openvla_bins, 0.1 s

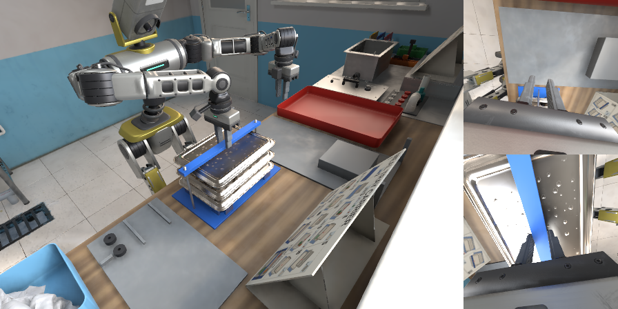R -25 -41 818, 7 79 61, -74 -37 56, 27. L 195 -233 976, 7 79 61, 61 45 -65, 24. Base. Camera 1448, -7 -79 -61

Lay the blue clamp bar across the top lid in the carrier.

127 128 128 128 128 128 0 128 128 128 128 128 128 55 128 128 128
